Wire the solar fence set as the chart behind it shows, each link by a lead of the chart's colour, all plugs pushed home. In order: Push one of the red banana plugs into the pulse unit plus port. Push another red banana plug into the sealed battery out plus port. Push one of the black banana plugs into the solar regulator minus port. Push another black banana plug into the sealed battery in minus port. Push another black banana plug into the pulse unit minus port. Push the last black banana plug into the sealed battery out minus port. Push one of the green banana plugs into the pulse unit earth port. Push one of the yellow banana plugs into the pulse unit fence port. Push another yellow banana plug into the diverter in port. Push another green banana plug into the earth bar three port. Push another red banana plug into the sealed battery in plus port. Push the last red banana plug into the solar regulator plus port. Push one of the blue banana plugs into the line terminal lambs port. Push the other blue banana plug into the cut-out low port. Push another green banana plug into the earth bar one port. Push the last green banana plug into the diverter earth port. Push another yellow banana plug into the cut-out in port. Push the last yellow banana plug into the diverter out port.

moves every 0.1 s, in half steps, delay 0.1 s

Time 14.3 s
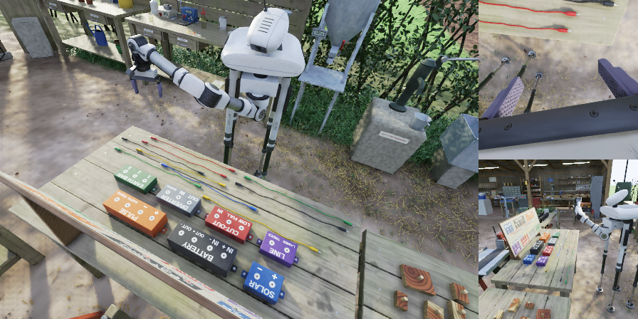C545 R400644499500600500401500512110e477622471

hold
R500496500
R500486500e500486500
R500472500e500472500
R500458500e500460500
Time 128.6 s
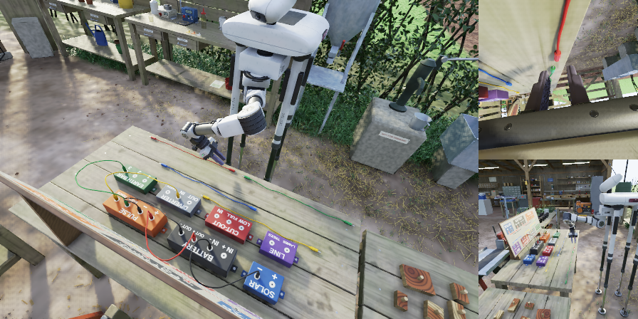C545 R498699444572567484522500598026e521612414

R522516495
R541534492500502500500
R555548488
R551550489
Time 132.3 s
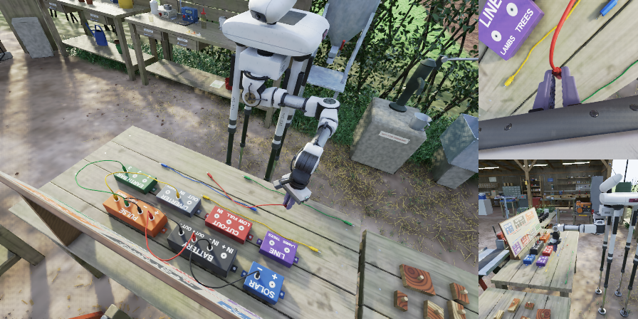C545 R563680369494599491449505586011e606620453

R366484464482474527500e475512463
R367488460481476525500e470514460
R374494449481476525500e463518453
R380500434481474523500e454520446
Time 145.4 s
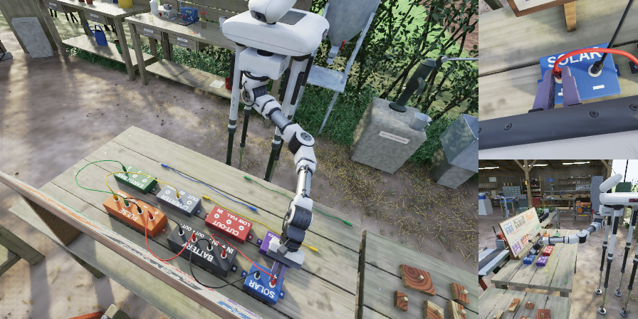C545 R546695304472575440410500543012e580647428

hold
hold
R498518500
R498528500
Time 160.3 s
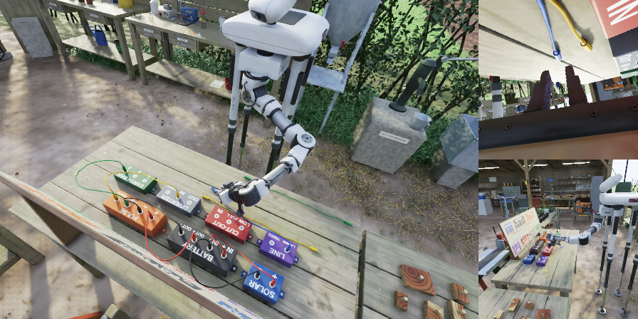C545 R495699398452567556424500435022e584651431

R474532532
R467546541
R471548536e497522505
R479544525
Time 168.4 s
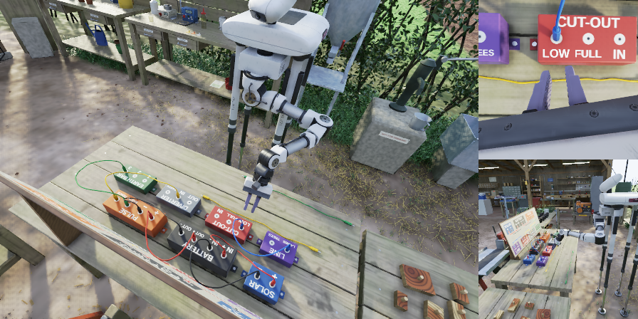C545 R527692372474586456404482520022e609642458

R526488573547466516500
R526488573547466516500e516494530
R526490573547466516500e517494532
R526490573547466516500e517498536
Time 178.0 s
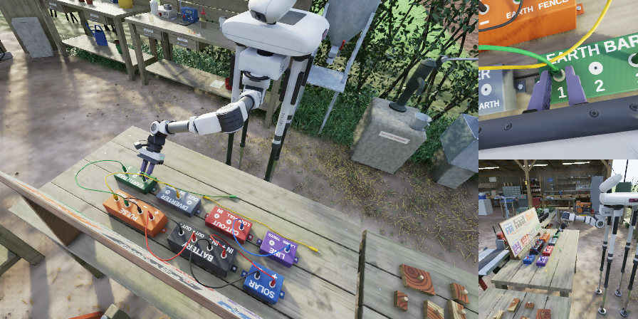C545 R408698410472574439410500543022e501615418

R508492515
R516484530500502498500
R529476548505506491500e512470502
R545470562512512482500e523458503
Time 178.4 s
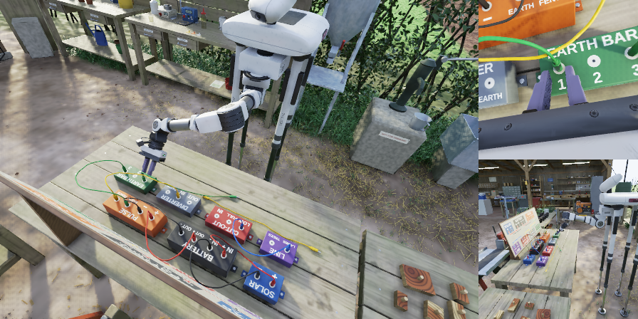C545 R410696414472575440410501544022e502613418

R564468570520520469500
R584468567525524460500e551478493
R600472549526526456500e571486486
R613480524528528454500e581490487
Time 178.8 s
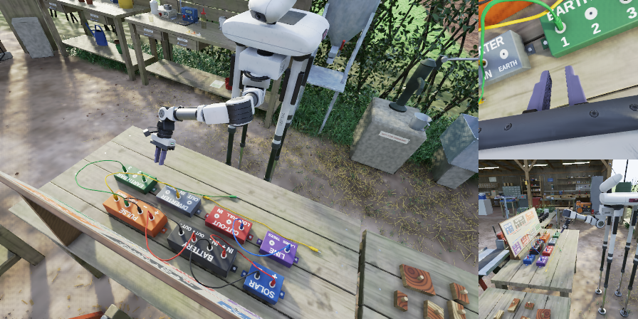C545 R422690426480585452417511555022e509606418

R619486495528528454500e593512483
R618490475528528456500
R616496461530528455500
R612496452528528454500
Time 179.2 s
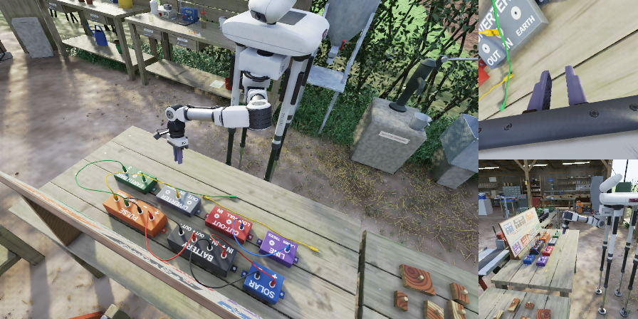C545 R445686427500596471435522573022e527607415

R610496446528526454500e551496503
R607498442528526454500e539492505
R607502440528526456500e529496504
R605508443526528456500e520500501
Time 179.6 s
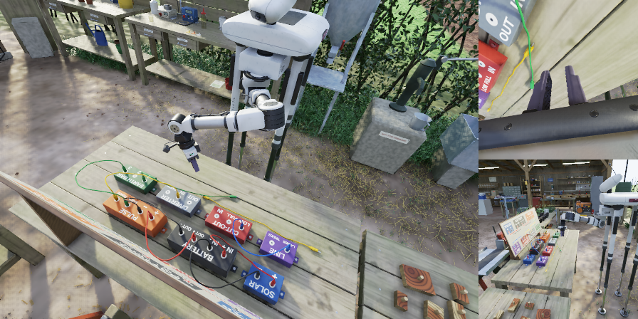C545 R470685415530595489461523589022e538606415

R603518443526528456500e506498501
R597528446526528456500e492508497
R584538452526528456500e481520493
R567546462526528456500
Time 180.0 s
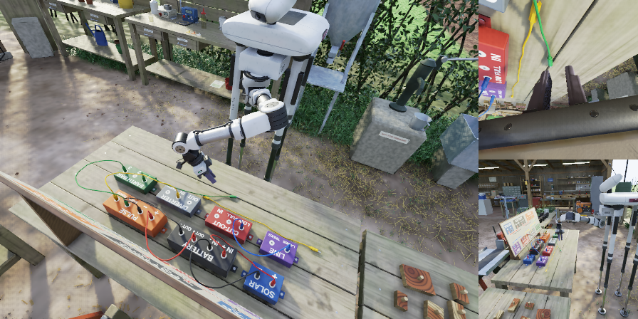C545 R490690404556583497485513598022e541606416

R545548475521524463500
R526542484514518472500e456526492
R511524492508510485500e469504498
R504508497
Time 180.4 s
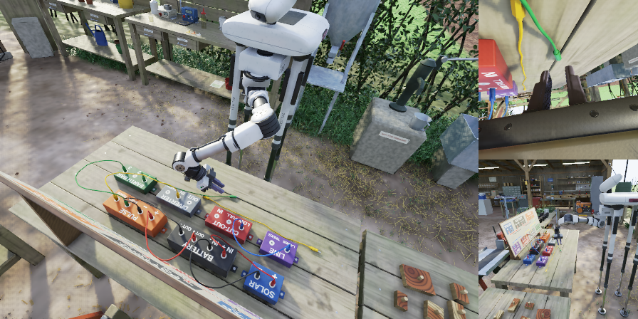C545 R499698399573569498501501600022e534613413

hold
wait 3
R498500500
hold
hold
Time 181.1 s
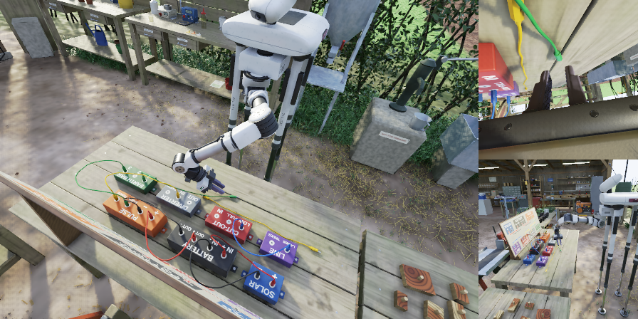C545 R499699399574567498503500600022e532613413

hold
R522514501494500501500
R544530500488498500500
R557544500484496500500
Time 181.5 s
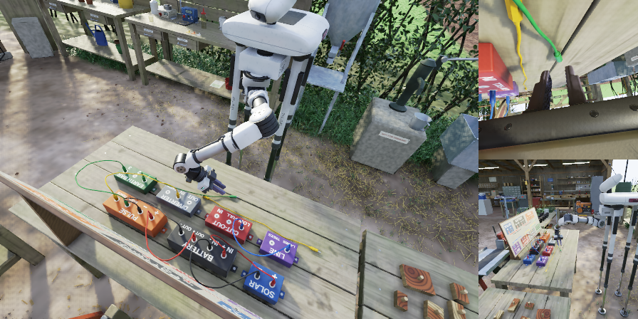C545 R502701399574567496502503600022e533613413

R553548501480496501500
R536542501480496499500
R518532499484498500500
R504518499
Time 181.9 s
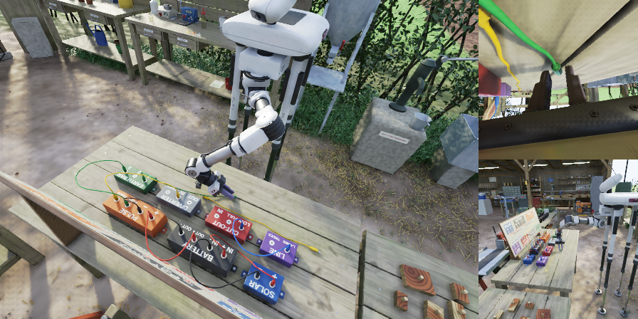C545 R511709399575566490499516599022e539616413

R502510500498500500500
R502510500500500500479
hold
hold
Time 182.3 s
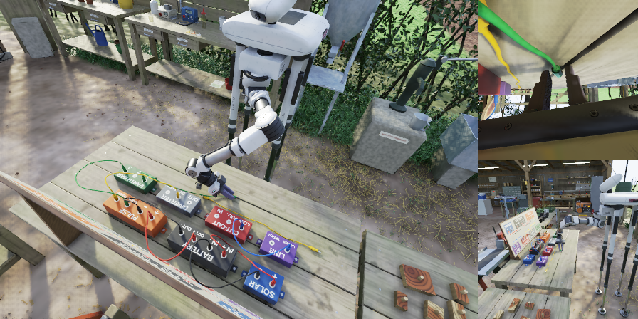C545 R511710399575565488500518598021e538617413

hold
hold
hold
hold
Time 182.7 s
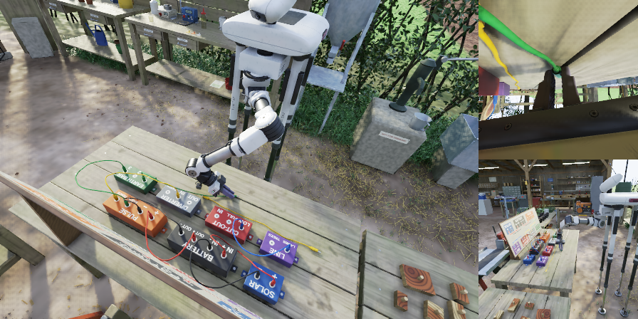C545 R511710400575565489499518598011e538617413

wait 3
R502486498e503482504
R500462502498500502500e505464507
R495436505495494509500e520448513
R489422510491488520500e539438521
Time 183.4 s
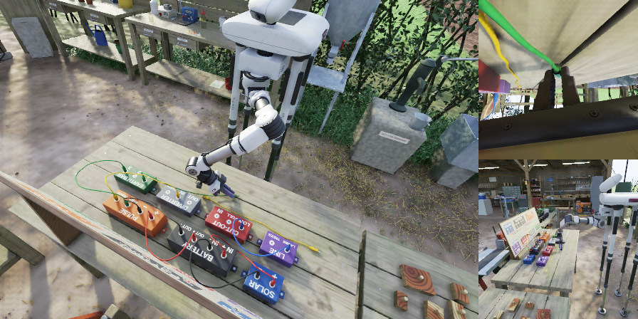C545 R511708399575566488499518598011e539613414

R476414514484484531500e555428529
R459412522479480539500e559434532
R438424533478478544500e556472522
R423440539478478544500e542492512
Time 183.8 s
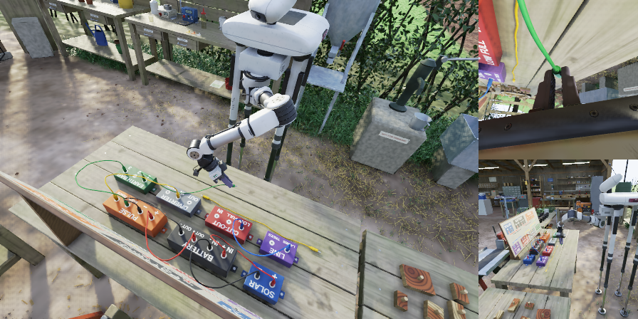C545 R507692402564576488488526596011e548600419

R409462543478478546500e516508502
R402476546478478546500e505528491
R400490547478478546500e492538485
R397500543478478546500e478528485
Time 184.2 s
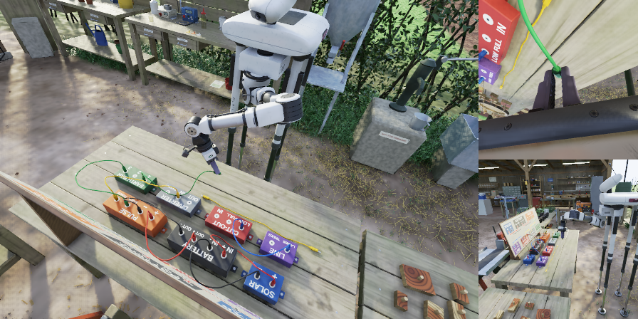C545 R491681410540590482464533587011e553601420

R392506534478476546500
R388508522476478546500
R389512498476478546500
R393516475476478546500e458526486
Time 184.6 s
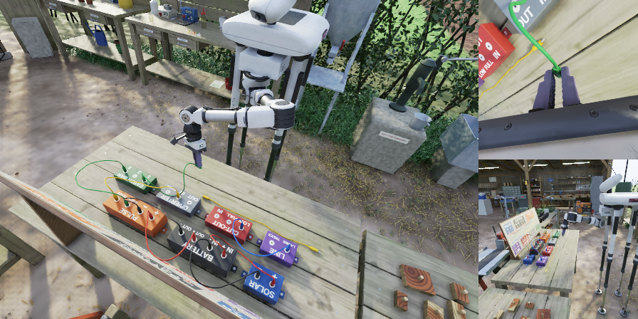C545 R467681418511595470438530572011e547606417

R404520449478478546500e468532488
R416522431476478546500e482540488
R433524425476478546500e495544491
R449520426476478546500
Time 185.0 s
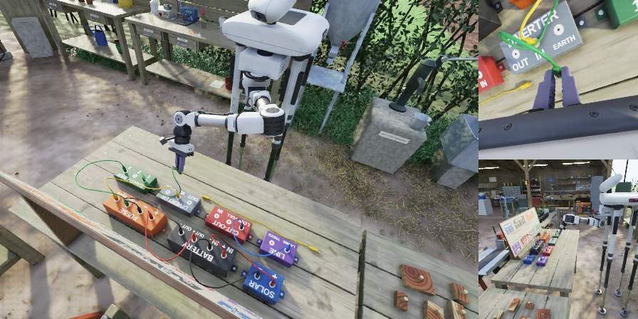C545 R447684409488589455420518557011e539613414

R465516438479482537500
R477512453484486529500
R488508471490492516500
hold
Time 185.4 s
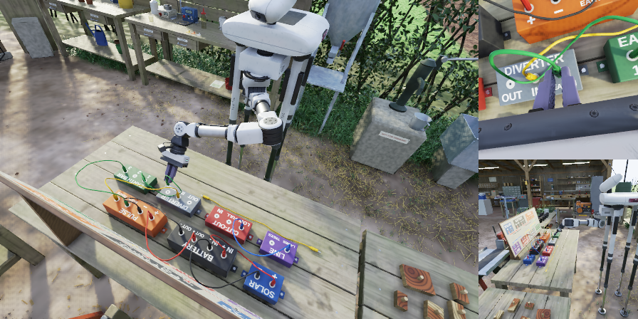C545 R438687397472576441410502544011e540622412

hold
hold
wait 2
R502500498
hold
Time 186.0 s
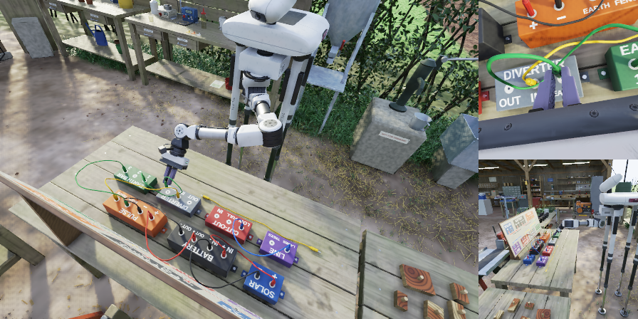C545 R438688396471574439410500543011e540623412

hold
hold
R501520506e496508499
R501538510e493520497
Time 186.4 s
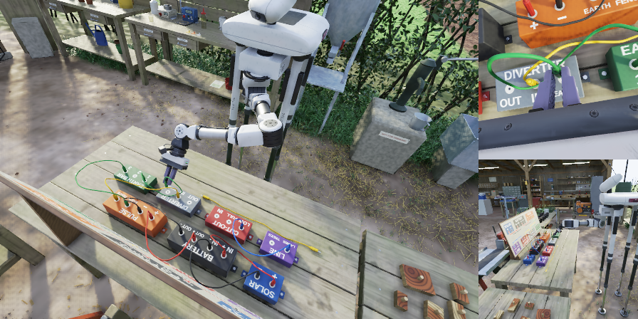C545 R438688395471574439410500543011e541623412

R499538504e494520499
R497526494e494510499
R497518494e498510500
R500514498e500508498
